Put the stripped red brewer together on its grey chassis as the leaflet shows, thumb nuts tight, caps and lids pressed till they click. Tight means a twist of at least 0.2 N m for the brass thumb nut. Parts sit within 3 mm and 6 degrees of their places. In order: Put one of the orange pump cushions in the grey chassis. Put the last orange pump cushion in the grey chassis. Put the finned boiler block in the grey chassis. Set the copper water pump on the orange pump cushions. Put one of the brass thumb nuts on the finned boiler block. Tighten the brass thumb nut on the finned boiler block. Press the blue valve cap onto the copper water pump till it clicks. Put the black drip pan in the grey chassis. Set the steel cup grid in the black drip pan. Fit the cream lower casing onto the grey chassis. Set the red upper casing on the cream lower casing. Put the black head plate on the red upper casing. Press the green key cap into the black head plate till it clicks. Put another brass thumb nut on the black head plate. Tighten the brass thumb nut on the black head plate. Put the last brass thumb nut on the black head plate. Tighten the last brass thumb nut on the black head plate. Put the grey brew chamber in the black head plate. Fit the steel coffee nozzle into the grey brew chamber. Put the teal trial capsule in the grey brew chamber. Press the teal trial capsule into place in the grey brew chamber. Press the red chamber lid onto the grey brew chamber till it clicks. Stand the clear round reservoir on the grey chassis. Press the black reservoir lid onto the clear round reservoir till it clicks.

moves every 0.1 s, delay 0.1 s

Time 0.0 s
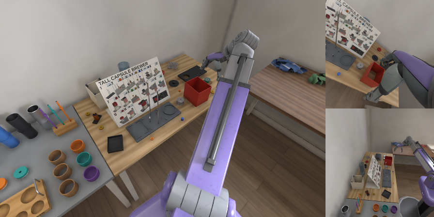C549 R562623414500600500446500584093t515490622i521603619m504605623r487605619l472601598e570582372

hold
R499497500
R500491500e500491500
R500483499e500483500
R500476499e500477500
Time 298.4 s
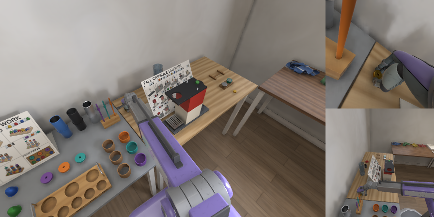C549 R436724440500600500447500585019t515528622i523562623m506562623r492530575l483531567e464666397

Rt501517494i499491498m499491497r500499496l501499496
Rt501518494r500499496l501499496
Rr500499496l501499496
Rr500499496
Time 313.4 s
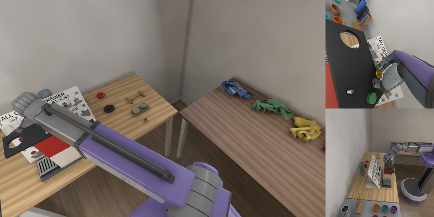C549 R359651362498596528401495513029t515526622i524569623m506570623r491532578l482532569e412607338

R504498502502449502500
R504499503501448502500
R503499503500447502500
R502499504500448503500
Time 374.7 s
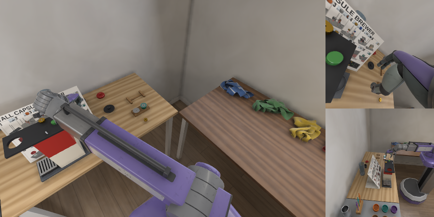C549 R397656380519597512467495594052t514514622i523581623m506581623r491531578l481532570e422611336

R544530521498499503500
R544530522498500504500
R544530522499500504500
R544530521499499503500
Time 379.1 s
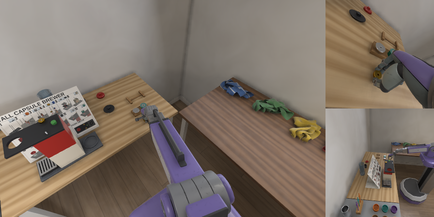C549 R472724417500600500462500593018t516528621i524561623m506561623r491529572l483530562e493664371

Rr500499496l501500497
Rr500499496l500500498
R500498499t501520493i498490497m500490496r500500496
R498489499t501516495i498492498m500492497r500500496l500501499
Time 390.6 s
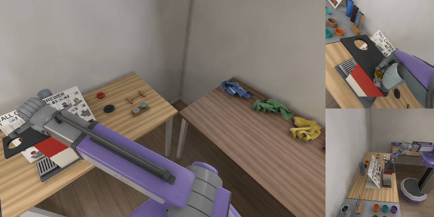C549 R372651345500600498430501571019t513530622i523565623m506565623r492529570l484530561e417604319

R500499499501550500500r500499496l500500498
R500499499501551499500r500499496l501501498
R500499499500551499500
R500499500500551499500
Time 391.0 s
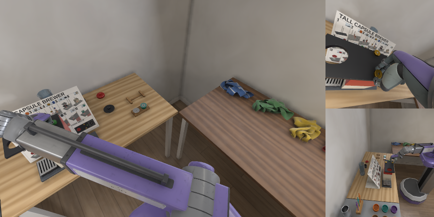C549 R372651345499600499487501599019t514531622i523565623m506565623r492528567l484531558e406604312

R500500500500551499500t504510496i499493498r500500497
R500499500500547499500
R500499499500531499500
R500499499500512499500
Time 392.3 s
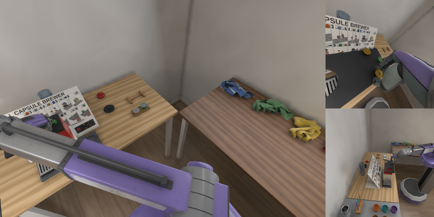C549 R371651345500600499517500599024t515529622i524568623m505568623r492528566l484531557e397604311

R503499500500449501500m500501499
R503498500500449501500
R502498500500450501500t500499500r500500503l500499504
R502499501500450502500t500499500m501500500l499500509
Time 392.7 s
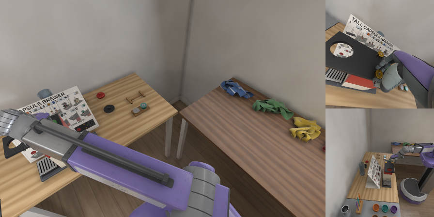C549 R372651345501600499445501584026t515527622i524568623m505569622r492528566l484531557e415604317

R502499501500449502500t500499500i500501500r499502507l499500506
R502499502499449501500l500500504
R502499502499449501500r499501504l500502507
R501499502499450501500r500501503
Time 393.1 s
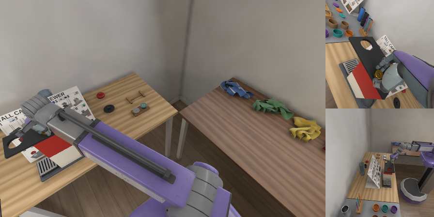C549 R372651345501600500406501533027t515527622i524569623m506569623r492529572l483530564e421604328

R501498501499452501500r500501503
R501498501499469501500r500501502
Rt500499500l500500502
hold
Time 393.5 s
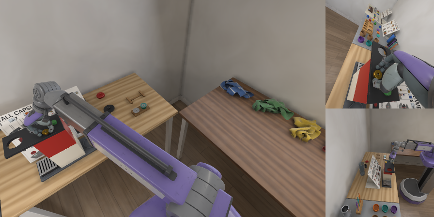C549 R372651345500600500404500471028t515526622i524569623m506569623r492531578l482532569e418604343

hold
Rt500503500i500496500m500497500
Rt500504500i500495500m500496500
Rt500504500i500494500m500496500l500501501
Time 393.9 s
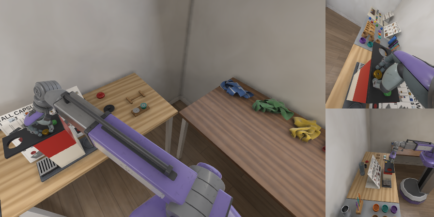C549 R372651346500600500404500471025t515527622i524567623m506567623r492531578l482532570e418604344

R501499500500503500500t500499500m500496500
R501499500500514500500t501503499m500499499
R502499500500526500500t501508498i499497499m500498499r500499497l501499497
R502499499500538500500t502513496i499495498m500497498r500499496l502499496
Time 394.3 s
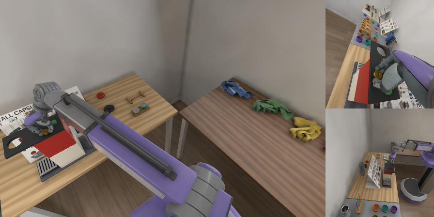C549 R372651346500600500401500484022t515527622i524564623m506565622r492531578l482532570e419604342

R501499499500546500500r500499496
R501499499500550500500t502511497i499493499m500495499r500499496l502500496
R501499498501551500500r500499496l501499496
R500499498501551500500r500499496l501499496
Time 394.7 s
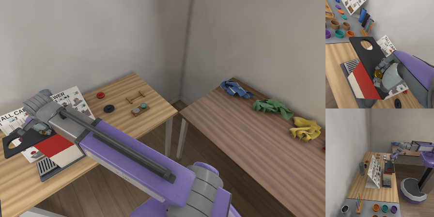C549 R372651345500600498418501557020t514530621i524564623m507565623r492529573l483531564e419604323

R500499499501551500500m499494498r500499496l501499496
R500499499501551500500t504510497r500499496l501500496
R500499499501550499500r500499496
R500499499500551499500r500499496l500500498
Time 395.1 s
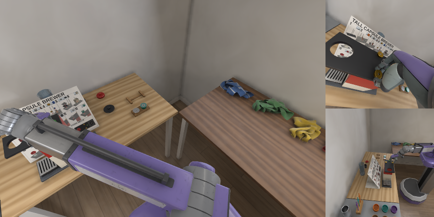C549 R372651345499600499477501597019t514530621i524564623m506565623r492528568l484530559e406604312

R500499499500552499500
R500499499500551499500r500500497l500501499
R500499499500548498500
R500499499500529498500
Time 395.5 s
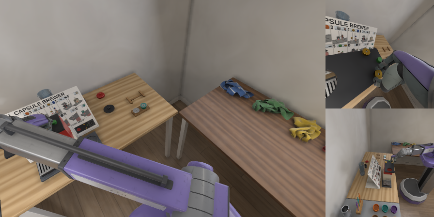C549 R372651346499600500549501587019t514530621i524564623m506565623r492528565l483531557e386604313

R500499499500511499500
Rr500501498
hold
Rt502508498i499495499m500496498
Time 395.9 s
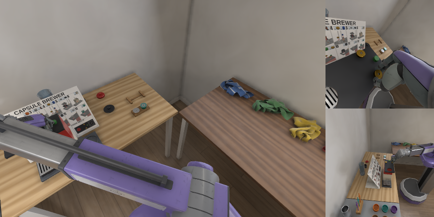C549 R372651346500600500557500582020t514530621i524564623m506565623r492529564l483531557e383604314

Rt501503500i500498500m500499500r500499500
R500499499499498500500t500499500i500501500m500501500r500499501
R500499499499487500500
R501499499500473500500t500499500
R502499499500461500500t500498500i500501500m500500499
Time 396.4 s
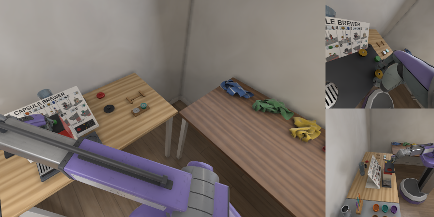C549 R371651345500600499546501589022t514529621i524566623m506567623r493528566l483531557e385604313

R502499499500453501500t500497500i500502500m500502500
R502499499500449501500t500498500i500502500m500502500
R502499500500450501500
R502499501500450501500
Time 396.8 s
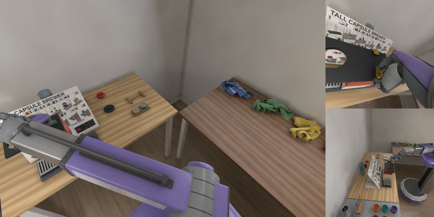C549 R372651345501600499480501598027t514526621i524568624m506569623r493528566l483531557e402604311

R502499500500449502500r500501502l500500502
R503498501500449502500t501500500i500502499r500500503l499501504
R502498501500450501500m501500500r499502506l499500506
R502499502500449501500r499501506l500500509
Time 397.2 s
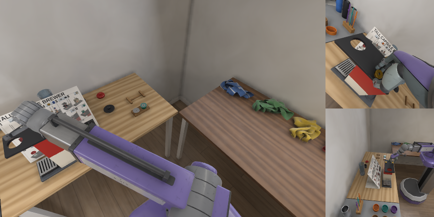C549 R372651345501600500419501558027t514526621i524569623m506569623r492528568l482532560e418605320

R501499502499450502500t500499500r499502507l500501507
R501499502499449501500i499500500r499502505
R501499501499452501500l500501502
R501498501499470501500r500501502l500500502
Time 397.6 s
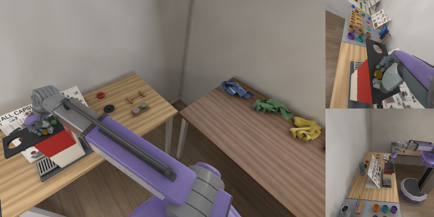C549 R372651345501600501401501489029t515526621i524570623m507569623r491531576l482532568e421604337

R502498501499488501500
R502499500l500500502
R501499500499500500500
R501499500t500501500m500498500l500500502
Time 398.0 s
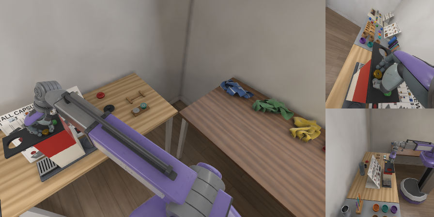C549 R372651346500600500404500471029t515526621i523570623m507569623r491531578l482532570e419604344

Rt500504500i500497500m500495500
hold
R502499500500501500500t500501500i500497500m500495500
R501499499500503500500t500498500i500497500m500499500
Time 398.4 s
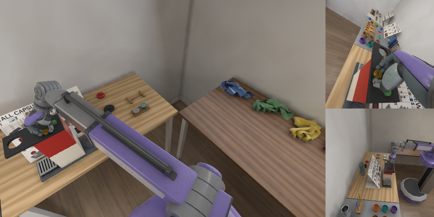C549 R372651346500600500404500471023t515527622i523567623m507565623r491531579l482532571e419604344

R501499499500513500500i500497500
R502499500500526500500i500497500
R502499499500538500500t501502500i500501500m500498499
R502499499500546500500t501507499i500499500m500495499r500499497l501500499
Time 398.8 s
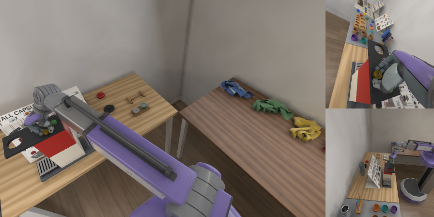C549 R372651345500600499400500506024t515526622i523565623m507565623r491531579l482532571e421605335

R502499499500550500500t501512497i500496499m499493498r500499496l502499496
R501499499501551500500t501511497m499492497r500499496
R501499499501551499500t501510497i499494498m499490496r500499496l502499496
R501499500501550499500i499495499r500499496l502499496
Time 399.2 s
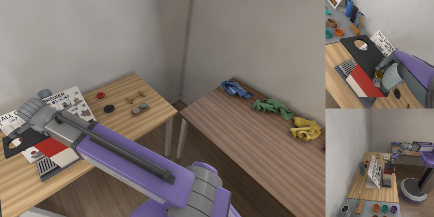C549 R372651345500600498430501571020t515530621i524564622m506565623r492530575l483531566e417605319

R501499500501551499500r500499496l501499496
R501499499501551499500m500490497r500499496l501499496
R501499499501551499500r500499496
R501499499500551499500r500499496l501500498
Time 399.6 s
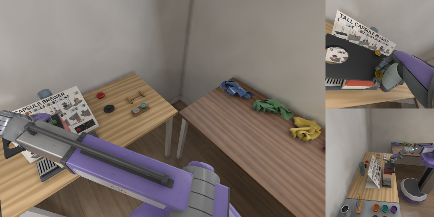C549 R372651345499600499487501599020t515530621i524564623m506565623r492529571l484529561e406604312

R501499499500551499500r500499496
R501499499500548499500
R501499499500531499500r500500496l500501499
hold
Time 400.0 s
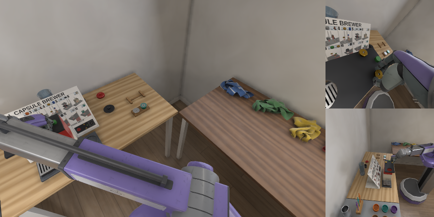C549 R372651346499600500556500583020t515530621i524564623m507565624r492528568l484530559e384604314

R501499498
Rr500500497l500501499
Rt500507498i499496499m499492497r500500498
Rt500502500i500499500m500497499r500500499
R501499498500498500500t500499500i500501500m500501500r500500501l500499501
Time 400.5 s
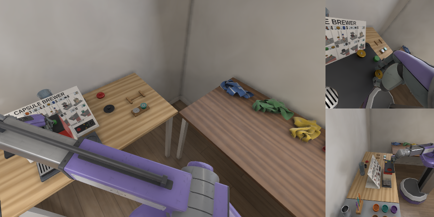C549 R372651346500600500557500582020t515530621i524564623m506566624r492528565l483531557e383604314

R501499498500487500500
R501499499500474500500t500499500r500500501
R502499499500461500500t500498500i500501500m500500499
R502499499500453501500t500497500i500502500m500501500
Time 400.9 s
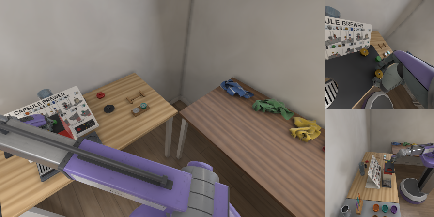C549 R371651346500600500540500592023t516529621i524566623m506568624r492528566l483530558e388604312

R502498499500450501500t500499500m500501500
R502498500500449501500
R502499501500449501500
R503499500500448501500m500500499r500500501l500500501
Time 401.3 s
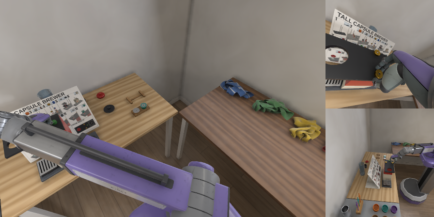C549 R372651345501600499472501596026t515527621i524568623m506569624r492528567l483530558e407604313

R503499500500450501500m500502499r500500503l500501505
R502499501500450502500t500499500m500501499
R501499502499449502500i500501500r500500503l500501508
R502498502499449501500r499501503l500501506
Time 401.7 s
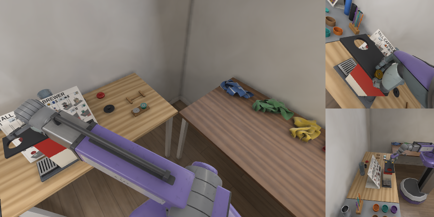C549 R372651345501600500414501551027t515527621i524568623m506570623r492528569l483530561e420605324

R502498502499449501500r499501503
R501499501499452501500r500501503l500502504
R501499501499470501500t500499501r500501503l500501502
R501499501499488501500l500501502
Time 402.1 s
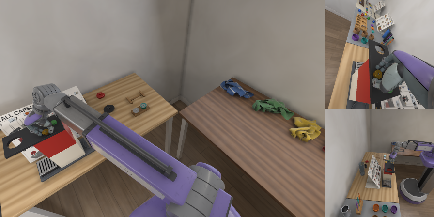C549 R372651345500600500403500475028t515526621i524569623m506570623r492530575l482532567e419604343

Rr499501502l500501502
hold
Rt500502500i500499500m500499500l501500502
Rt500506500i500495500m500495500
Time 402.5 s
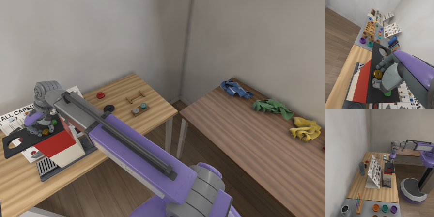C549 R372651346500600500404500470029t515525622i524569623m506570623r491531578l481533569e418605344

R501499499500501500500
Rt500501500i500495500m500495500l500500501
R501499500500503500500t500503499i500499500m500500499
R501499500500513500500t501508497i499498499m500499499r500500498l501500499
